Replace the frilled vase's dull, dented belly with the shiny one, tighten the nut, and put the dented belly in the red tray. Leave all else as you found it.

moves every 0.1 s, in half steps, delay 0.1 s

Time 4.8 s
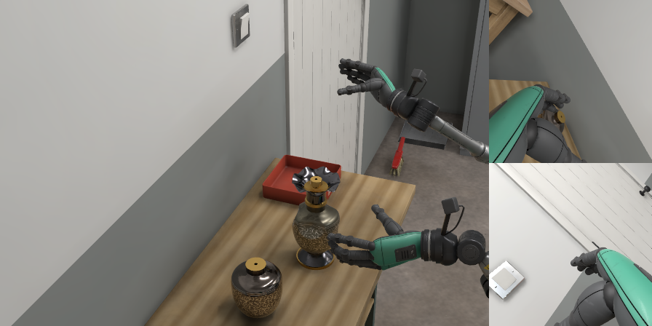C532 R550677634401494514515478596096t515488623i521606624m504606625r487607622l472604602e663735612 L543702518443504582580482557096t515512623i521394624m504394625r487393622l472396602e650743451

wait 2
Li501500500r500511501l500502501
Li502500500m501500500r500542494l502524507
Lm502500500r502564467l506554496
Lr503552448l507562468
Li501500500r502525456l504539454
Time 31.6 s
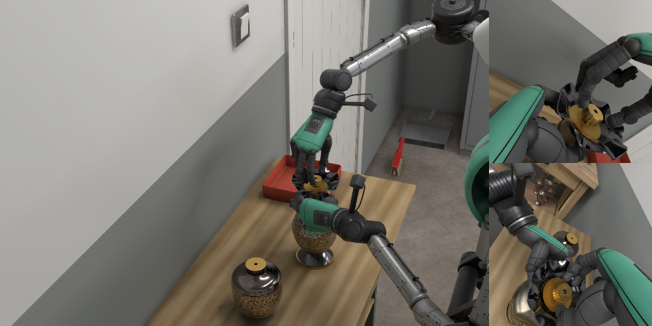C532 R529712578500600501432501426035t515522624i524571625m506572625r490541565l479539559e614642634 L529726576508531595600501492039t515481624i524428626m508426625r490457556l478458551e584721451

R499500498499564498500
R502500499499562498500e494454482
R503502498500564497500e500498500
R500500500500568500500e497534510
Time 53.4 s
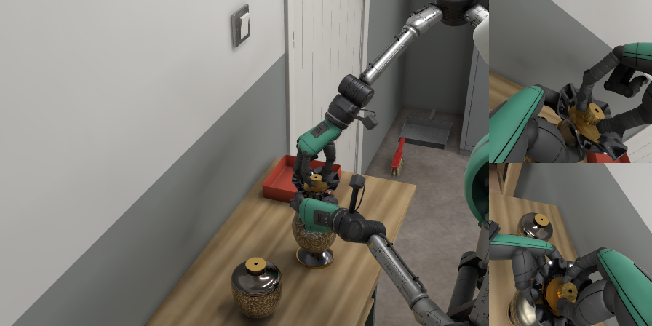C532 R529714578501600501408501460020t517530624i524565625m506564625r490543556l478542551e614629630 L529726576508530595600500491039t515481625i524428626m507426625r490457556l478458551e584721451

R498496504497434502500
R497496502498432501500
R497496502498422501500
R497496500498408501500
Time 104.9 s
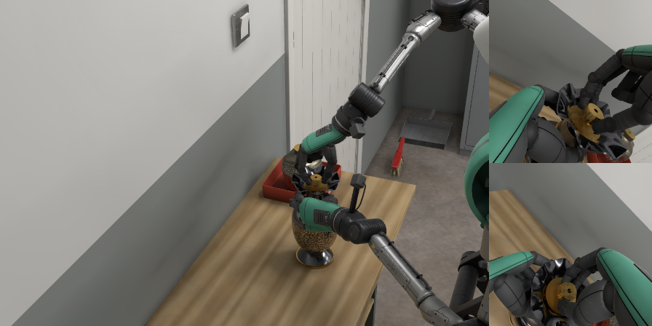C532 R529714578498600497402499522019t515530624i524565625m506563625r490543555l478542551e610633630 L529726577507531595600502492039t514481624i523429625m507426625r490457556l478458551e589723454

R500502497500612497500 Le495498496
R500502497500612497500e424514429
R500504497500612497500e428516426
R499502496499612496500e437512424
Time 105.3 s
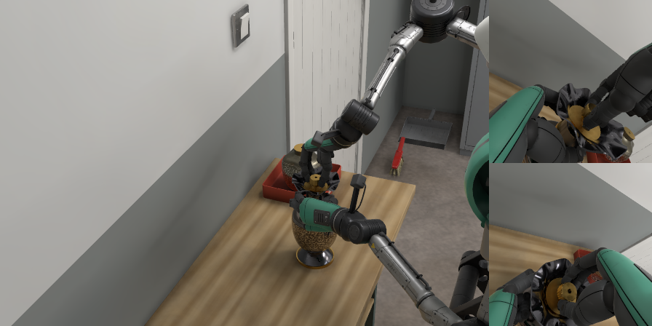C532 R529714578496600498446499584019t515530625i524564625m506563625r490543555l478542551e595635618 L529726577507531595600502492039t514481624i523429625m507426625r490457556l478458551e588722454

R499502496499612496500
R500502497499612496500
R500502497499612496500
R500504497498606494500e471528450
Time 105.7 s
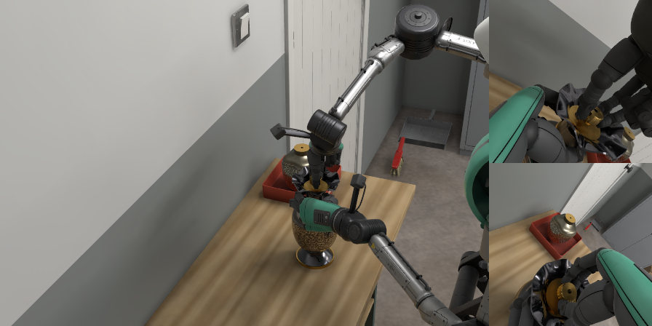C532 R529714578496600502521499598019t515530625i524564625m506563625r490543555l478542551e585640605 L529726577507531595600502492039t514481624i523429625m507426625r490457556l478458551e588722454

R501504494498584494500t504514496i498491498e479482444
R501506494499560496500e483436426 Le502500499
R500504497499544498500e491432427
R499502498
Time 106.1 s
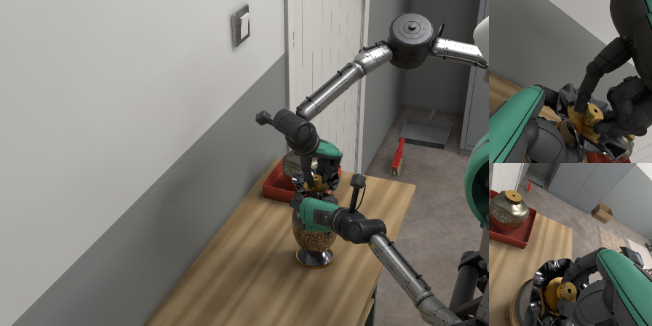C532 R529714578498600504572499569019t517530625i524565626m506563625r490543555l478542551e580637593 L529726577507531595600502492039t514481624i523429625m507426625r490457556l478458551e588722454

R499504498497508500500i498489497
Lt498471492
hold
R498500501500500500500
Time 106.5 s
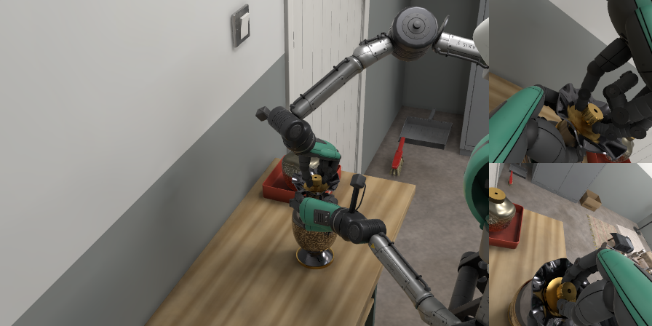C532 R529714578498600504580500560019t517530625i524564626m506563625r490543555l478542551e579633588 L529726577507531595600502492039t514481624i523429625m507426625r490457556l478458551e588723454

hold
Rt501514496i498490497
hold
R498500501500500500500
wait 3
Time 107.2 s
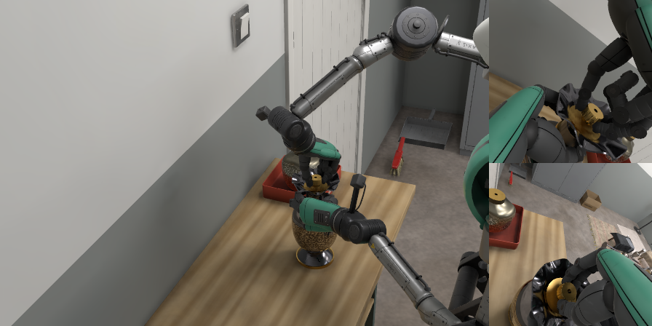C532 R529714578497600504580500560019t516530625i524564626m506563625r490543555l478542551e580632588 L529726577507531595600502492039t514481624i523429625m507426625r490457556l478458551e588723454

R500502500499494498500t501511497i498492498m501496499
R500504497498488497500t500504499i499497499m500498499
R500504497498482497500t500499500i500501500m500501500e502508513
R500502497499476498500
R500496500499448498500t499498500i500501500m500502500e510494527
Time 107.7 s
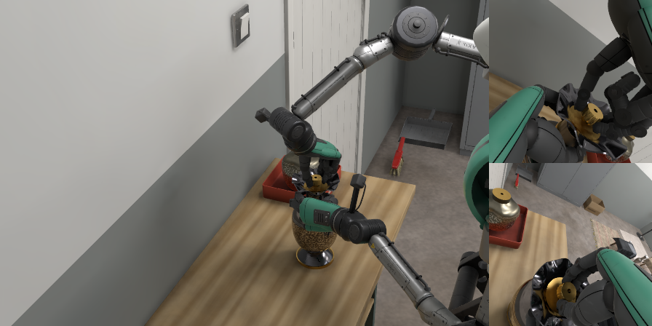C532 R529714578499600503575499566021t517529625i524566626m506563625r490543555l478542551e580633589 L529726577507531595600502492039t514481624i523429625m507426625r490457556l478458551e588723454

R498490501499416498500t499498500i500502500m500503500
R500488503499392498500t499495500i500504500m500506500r500499501l500500501e528474552
R501492502499382498500t499494500i500506500m500508500r500498504l500498504e534494574
R498494501500378500500i500504500m500505500l500499503e542508588
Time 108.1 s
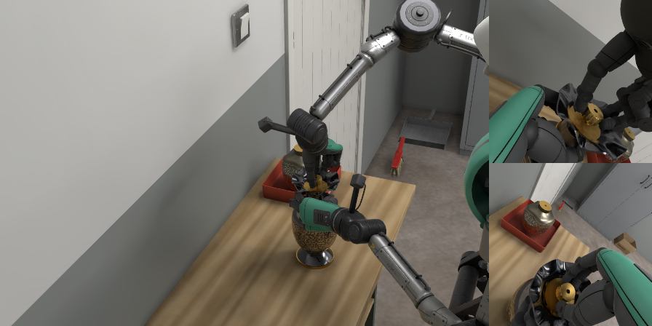C532 R529713578499600502532498595027t516526625i524568626m506567625r490543556l478542551e583629595 L529726577507531595600502492039t514481624i523429625m507426625r490457556l478458551e588722454

R495494504501378502500r500498506l501498505
R500498503500378500500r500499504l501499502e563478576
R500498503500378500500i500499499l500500502
R500498503500378500500r500500502l500500502e577490575
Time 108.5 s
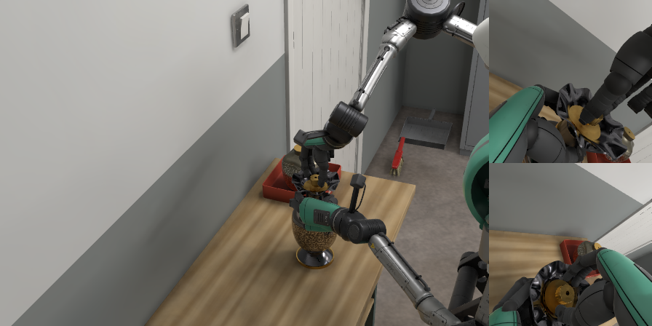C532 R529712578500600502449498586036t515521625i524572626m506572625r490541562l478540556e593628612 L529726577507531595600502492039t514481624i523429625m507426625r490457556l478458551e588723454

R500502503500380500500r500500502e578498569
R500500503498390501500r500500502
R498500504497400500500r500500502l500500502e557502540
R498500504497410500500r500500502
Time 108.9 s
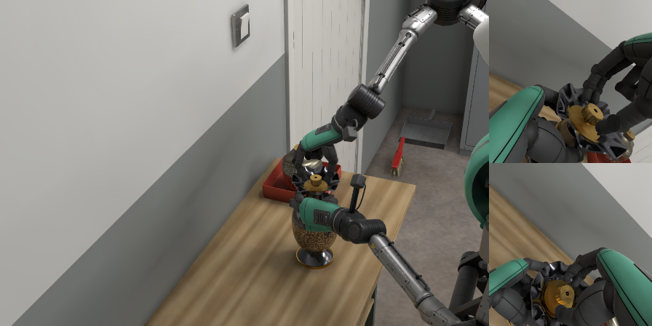C532 R529712577500600502402499519036t515521625i524571625m506572625r490541564l478539558e608627626 L529726577507531595600502492039t514481624i523429625m507426625r490457556l478458551e588722454

R498500504497424500500l501500501
R496500505498434501500l501500501
R495498504498438501500e511544522
R496500505498436501500
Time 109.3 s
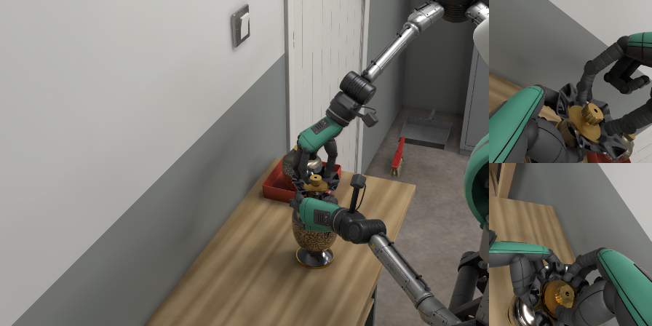C532 R529712577500600501407500464036t515521625i524571625m506572625r490541566l479539559e614627630 L529726577507531595600502492039t514481624i523429625m507426625r490457556l478458551e588723454

R499502506498432501500
R498500504498428501500
R498500501500422500500
R497500500501406502500
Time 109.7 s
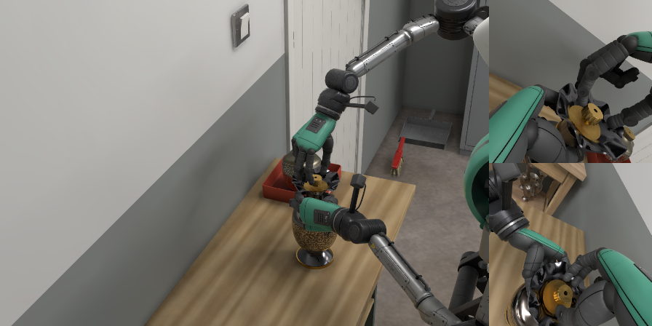C532 R529712578500600500433500425036t515521625i524571625m506572625r490541566l479539560e615641634 L529726577507531595600502492039t514481624i523429625m507426625r490457556l478458551e588723454

R499502498501388502500e432542461
R499502498498378501500
R499502498498376501500
R500504500501376502500e413514415
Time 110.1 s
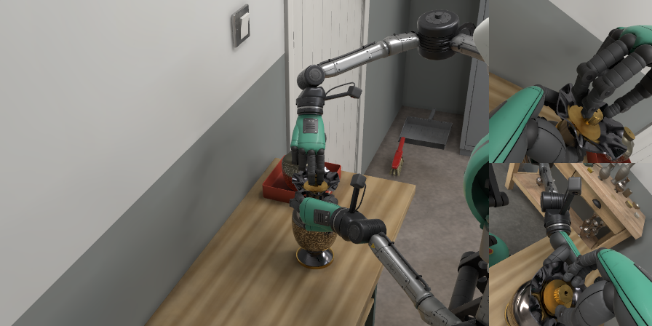C532 R529712578500600500501500400036t515521625i524571625m506572625r490541566l479539560e603651627 L529726577507531595600502492039t515481624i523429625m507426625r490457556l478458551e588723454

R500504500501376502500
R500504500501376502500e425496401
R499506498504382502500
R498504501504398502500
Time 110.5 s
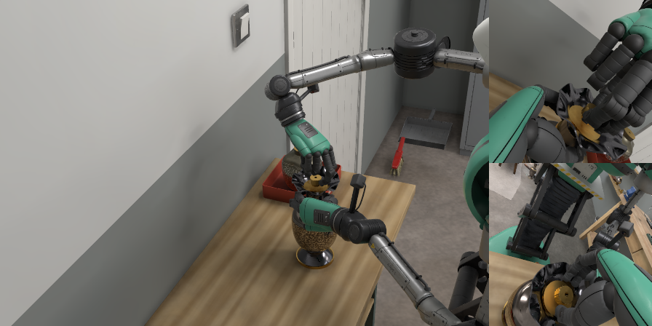C532 R529712578500600498577499436036t515521625i524571625m506572625r490541566l479539560e586654610 L529726577507531595600502492039t515481624i523429625m507426625r490457556l478458551e588723454

R498504501504420502500
R498504504503456500500
R498502504503484500500
hold
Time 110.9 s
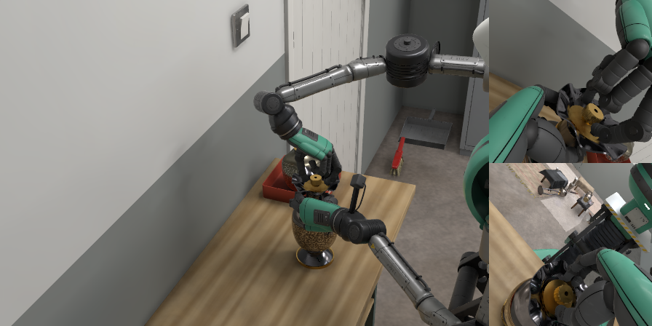C532 R529713577500600499599500487036t515521625i524571625m506572625r490541566l479539560e581653600 L529726577507531595600502492039t514481624i523429625m507426625r490457556l478458551e588723454

hold
R500506500t500505499i500498500m501497500
R499512498t500510499i500492500m501491500e500496497 Lt499471492i499512498
Rt500512500i500489500m500488500e500496497
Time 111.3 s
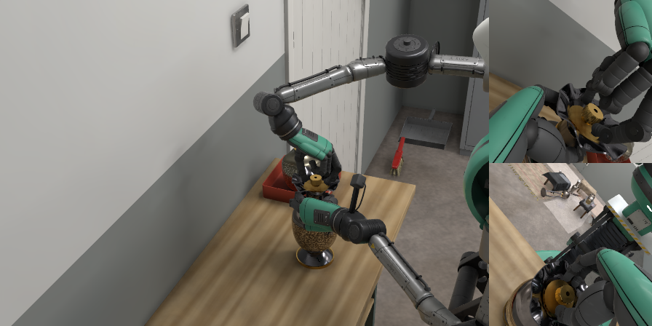C532 R529713578500600499599500488034t515522625i524571625m506571625r490541566l479539560e581653599 L529726577507531595600502492039t514481624i523429625m507426625r490457556l478458551e588723454

R498502501500504500500t500504500i500495500m500496500
R501500502500526500500t500502499i499503500m500502499r500500499l500500499
R501502502502552499500t501507497i499501499m500502498r500500497l500500497
R498502501502580499500t501512496i499498499m500498498
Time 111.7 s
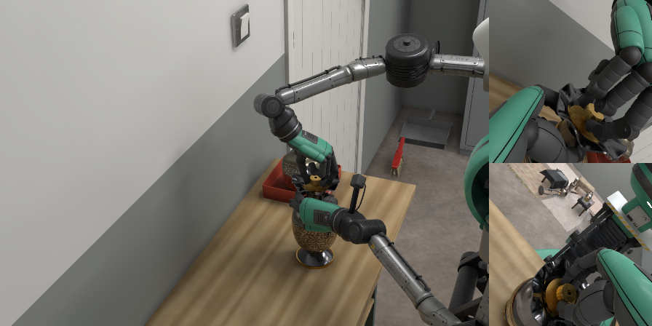C532 R529714577500600500598500481023t515527625i524565625m506564625r490541566l479539560e581653600 L529726577507531595600502492039t515481624i524429625m507426625r490457556l478458551e588723454

R500500503499600498500r500500497e537506567
R501498504499610498500t503513497i500495499m500495499r500500497l501501498
R502496503499610498500l501501498e565494589 L500510500
R501496502499610498500i499494498r500500497l501501498
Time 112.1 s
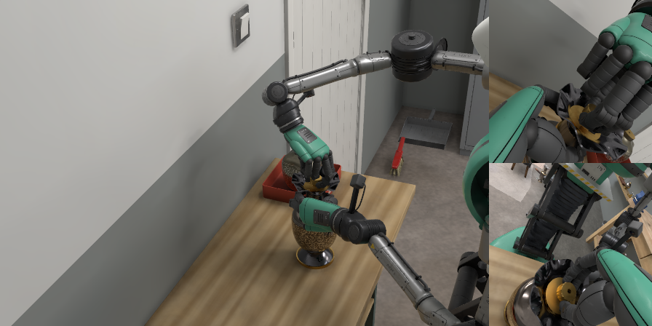C532 R528715578500600501568501426020t513530623i523565625m506564624r490540562l479540556e588654612 L529726577507531595600502492039t515481624i524429625m507426625r490457556l478458551e588723454

R501496502499612498500i499495499r500500497l500500498e582486581
R501496502499612498500l500500498
R503496500500612500500t505512497r500501497l500500498e582470561
R502498499498610501500t505513497i499493498m499495498l500501498
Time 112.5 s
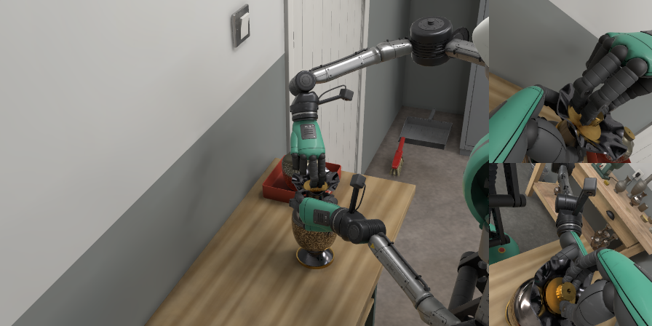C532 R529715578501600501497501400019t513530623i524565625m507563624r490540559l479540554e603652627 L529726577507531595600502492039t515481624i524429625m507426625r490457556l478458551e588723454

R500496497498604501500e556442529
R500496497497590500500r499501499l500501499e533426511
R499498496498574501500
R501498494498564501500
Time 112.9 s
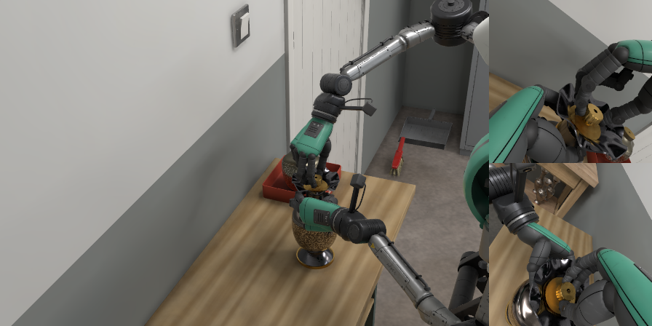C532 R529715578501600501432501427019t513530624i524565625m506562624r490542557l479541552e614641634 L529726577507531595600502492039t515481624i524429625m507426625r490457556l478458551e588723454

R502498496500562500500m500497499r500501499l500500499e503458490
R502498496500564497500e500502500
R499500496500568500500e500534510
R498498497500574500500
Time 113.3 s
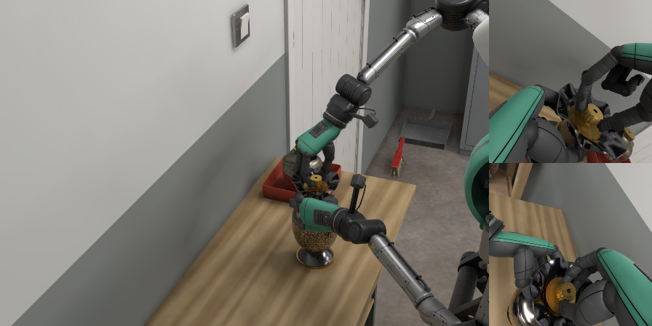C532 R529715578501600500407501464019t513530624i524565625m505562624r490542556l478542551e615634632 L529726577507531595600502492039t515481624i524429625m507426625r490457556l478458551e588723454

R498498497500588500500
R498500497500600500500
R496500495500608500500
R496500498502612499500e420508442
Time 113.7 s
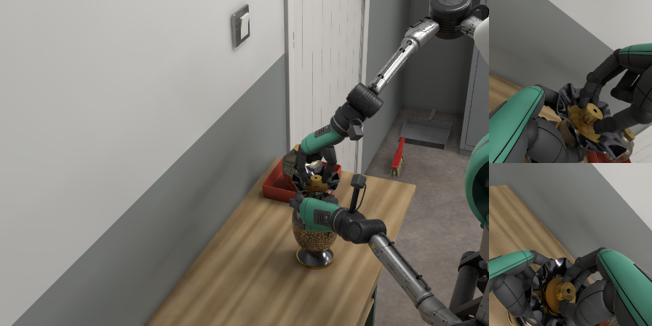C532 R529715578501600499403501523019t513530624i524565625m505562624r490543556l478542551e610638631 L529726577507531595600502492039t515481624i524429625m507426625r490457556l478458551e588722454

R496500498502612499500
R496500498502612499500e426504430
R496500498502610499500e430508425
R496500498502610496500
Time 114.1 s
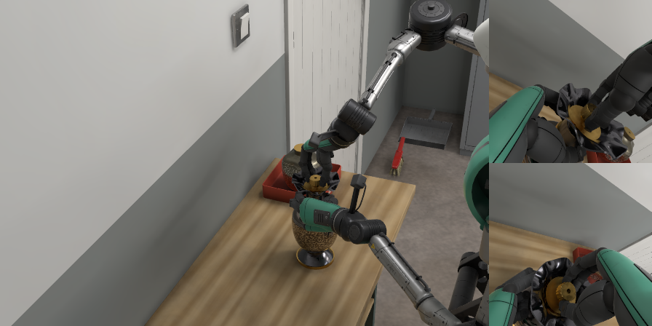C532 R529715578500600499447501584019t513530624i524565625m505562623r490543556l478542551e595640619 L529726577507531595600502492039t515481624i524429626m507426625r490457556l478458551e588723454

R497502500502612496500e447534435
R497500502500612497500
R497502502500612497500e466506440
R498502501500604497500e473488443
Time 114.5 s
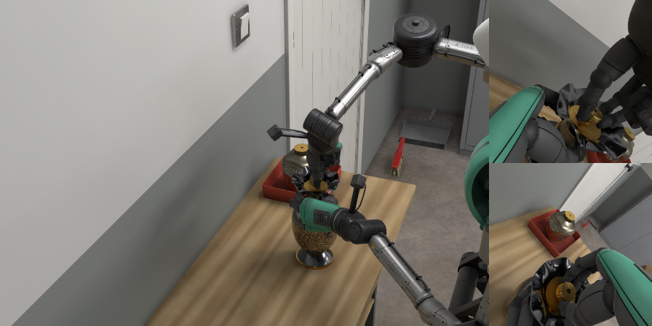C532 R529714577500600500521501598019t513530624i524565625m505562624r490543556l478542551e585645606 L529726577507531595600502492039t515481624i524429626m507426625r490457556l478458551e588723454

R498500501502580499500e480486455
R500504500502556499500e488470459
R500504503500542497500e489440444
R498502504500528500500i499493498m501498500e495448452
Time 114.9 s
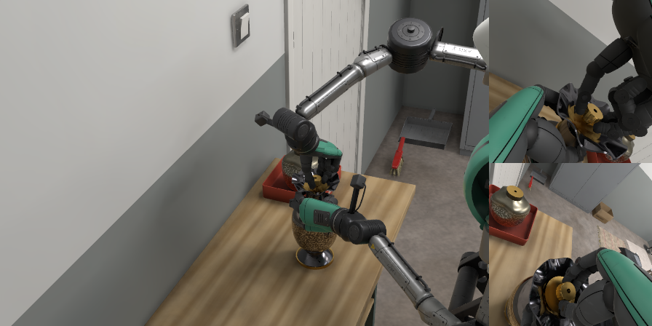C532 R529715577500600500571500570018t514530624i524565625m505561623r490543556l478542551e580642597 L529726577507531595600502492039t515481624i524429626m507426625r490457556l478458551e588723454

R498500504500514500500
hold
hold
R500502503500494500500t503512497i499494499
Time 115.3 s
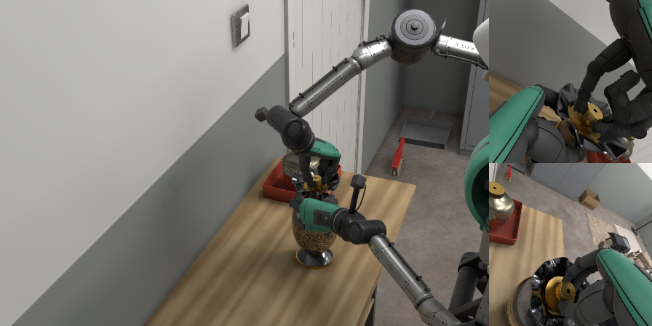C532 R529714577500600500580500560019t514530624i524565625m506561624r490543556l478542551e580635590 L529726577507531595600502492039t515481624i524429626m507426625r490457556l478458551e588723454

R500502503500488500500t501505499i499497500m500499500
R500502503500484500500t500499500i500501500m500501500e503502510
R500500503500476500500
R500496503501448502500t500498500i500502500m500503500
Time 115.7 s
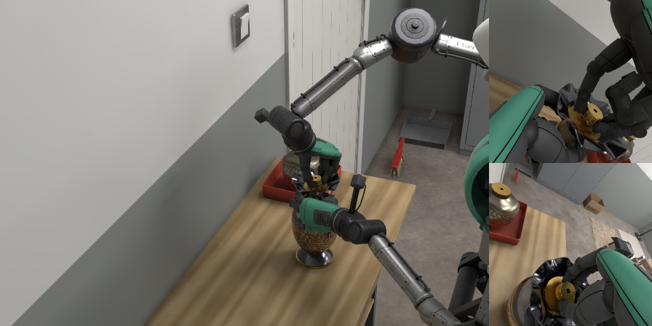C532 R529714577500600500575500566020t514529624i524566625m506561624r490543556l478542551e580635591 L529726577507531595600502492039t515481624i524429626m507426625r490457556l478458551e588723454

R498490504500416503500t500498500i500503500m500503500
R500488503498392501500t500495500i500505500m500505500e530466548
R500490500500382500500t500495500m500507501r500497503l500499501e537492574
R498496501501378502500t501496500r500498506l501498505e543506585
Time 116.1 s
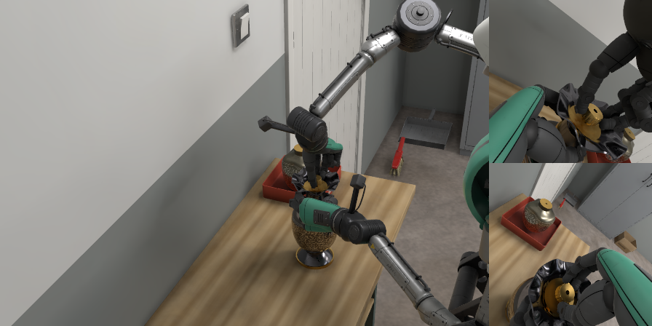C532 R529713578500600500532500595026t514526624i524569625m506565624r490543556l478542551e584629597 L529726577507531595600502492039t515481624i524429626m507426625r490457556l478458551e588723454

R497498502500378503500m500504501r500499505l500498504
R498498501500378503500r500500503l501498504
R498498501500378503500r500500502l500499505e570480572
R498500501500378503500r500500502
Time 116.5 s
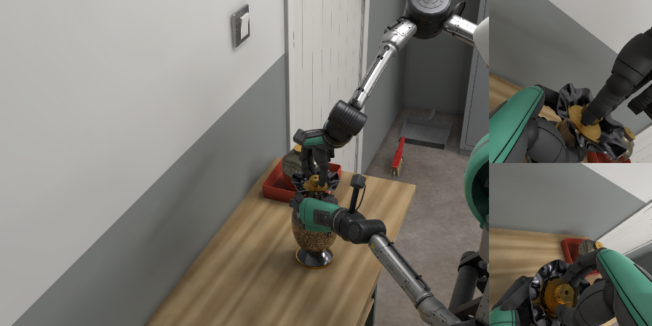C532 R529712578500600500449500586034t515522624i524571625m506571625r490541561l478539555e594629613 L529726577507531595600502492039t515481624i524429626m507426625r490457556l478458551e588722454

R500500503500380503500r500500502l500501503e578496567
R500500503500390503500r500500502
R498500504498400501500r500500502l501500501
R498500504498410501500r500500502e539496523
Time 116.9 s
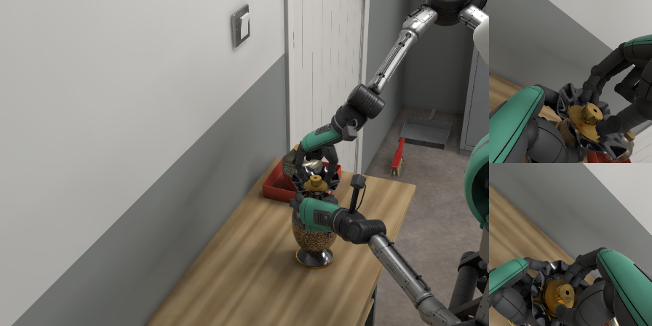C532 R529712577500600501402500519035t515522624i524571625m506571625r490540564l478539559e609627626 L529726577507531595600502492039t515481624i524429626m507426625r490457556l478458551e588723454

R498500504498422501500
R495498504498434501500e514512512
R494498502498438501500e512556526
R495500504498434501500
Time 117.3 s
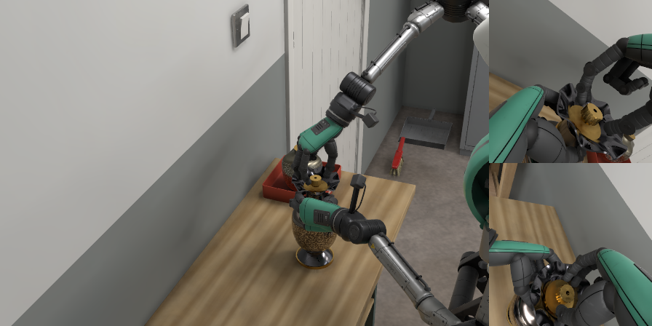C532 R529712577500600500407500463035t515522624i524571625m506571625r490540566l479539560e614628630 L529726577507531595600502492039t515481624i524429626m507426625r490457556l478458551e588723454

R498500507498430501500
R500502503501428502500
R500500500501422502500
R499500498501406502500
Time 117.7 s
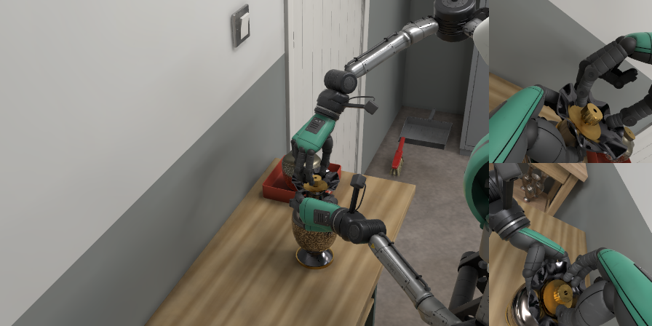C532 R529712578500600500434500425035t515522624i524571625m506571625r490540566l479539560e615642634 L529726577507531595600502492039t515481624i524429626m507426625r490457556l478458551e588723454

R498502501498390501500e432542461
R497502500498382501500
R497502500500378503500
R499502498501376502500e408514411
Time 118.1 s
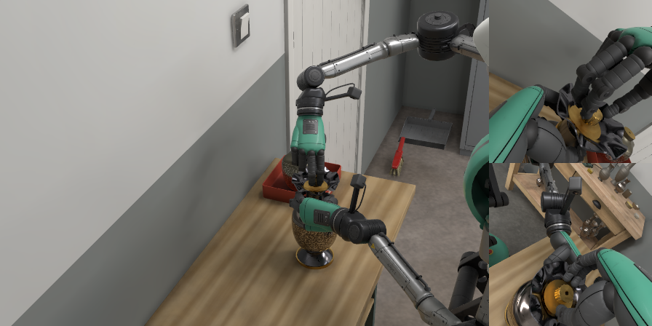C532 R529712578500600500501500400035t515522624i524571625m506571625r490540566l479539560e603651627 L529726577507531595600502492039t515481624i524429626m507426625r490457556l478458551e588723454

R502504499501376502500
R500504500503376500500e430492400
R500506500504380502500
R498504501504398502500
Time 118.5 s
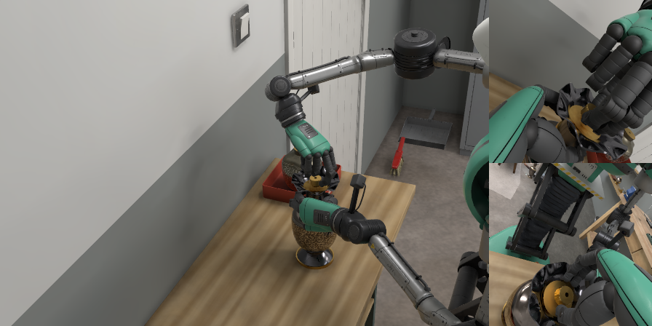C532 R529713577500600498577499436035t515522624i524571625m506571625r490540566l479539560e586654610 L529726577507531595600502492039t515481624i524429626m507426625r490457556l478458551e588723454

R498506501504422502500
R498504504503456500500
hold
R498500501503498500500
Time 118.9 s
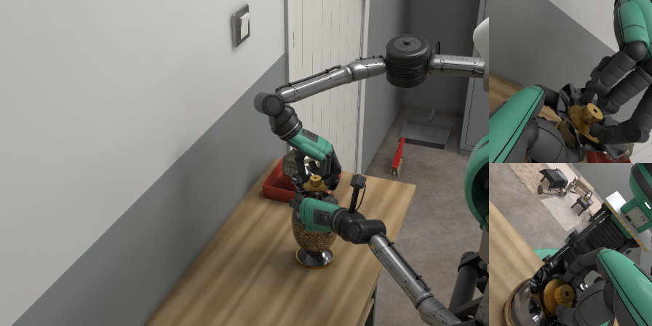C532 R529713577500600499599500487035t515522624i524571625m506571625r490540566l479539560e581653600 L529726577507531595600502492039t515481624i524429626m507426625r490457556l478458551e588723454

hold
R498500501
hold
hold
hold
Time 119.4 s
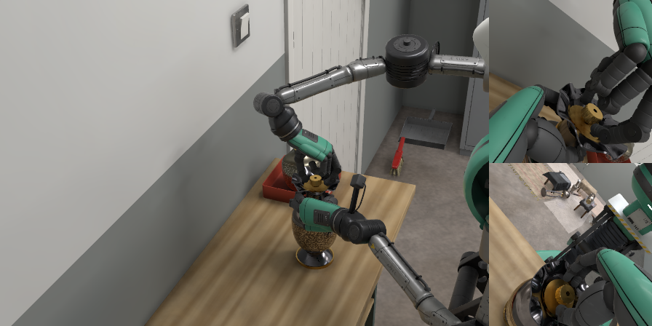C532 R529713578500600500599500488035t515522624i524571625m506571625r490540566l479539560e581653599 L529726577507531595600502492039t515481624i524429626m507426625r490457556l478458551e588723454

hold
R498506501t500503500i500498500m500497500
R498508501t500509500i500492500m500491500
R498508501t500512500i500489500m500488500
R498502501500504500500t500501500i500499500m500499500
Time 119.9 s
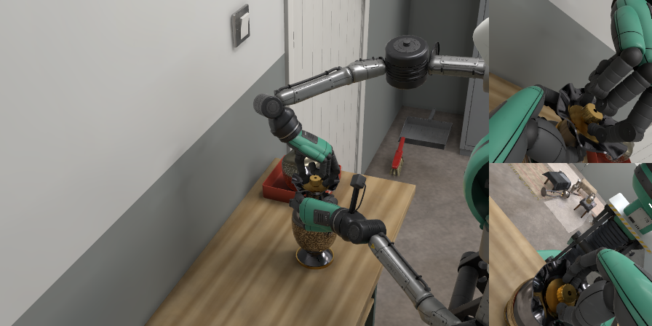C532 R529714578500600500599500488025t515527624i524567625m506566626r490540566l479539560e581653599 L529726577507531595600502492039t515481624i524429626m507426625r490457556l478458551e588723454

R500502500500526500500t501504499i499501500m500500499r500500499l500500498e505498511
R501502502500552500500t501510497i499500499m500497497r500500497
R500500503499580498500t501513496i499496498m500495497l501500497
R500500503499598498500r500500497e537506567
